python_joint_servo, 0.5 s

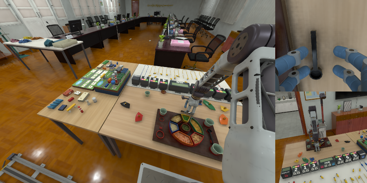R joints 8 54 97 0 30 -5, 813 -80 31, -1 0 -100, 100 -5 -1, 39, tips 19 -28 146, 18 28 146, -18 28 147, -18 -28 146. Torso joints 496. Base. Head 15 42. Camera 246 212 674, 71 19 -67, 26 -97 0
arm.servo_j([0.136, 0.948, 1.685, -0.007, 0.516, -0.084])
arm.gripper.move(0.039)
arm.move_thumb(0.019, -0.028, 0.146)
arm.move_index(0.018, 0.028, 0.146)
arm.move_middle(-0.018, 0.028, 0.147)
arm.move_ring(-0.018, -0.028, 0.146)
torso.move(0.496)
base.move(0.000, 0.000, 0.000)
head.move(0.264, 0.740)

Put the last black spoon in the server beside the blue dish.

arm.servo_j([0.137, 0.969, 1.679, -0.007, 0.499, -0.084])
arm.gripper.move(0.040)
arm.move_middle(-0.018, 0.027, 0.147)
head.move(0.265, 0.739)
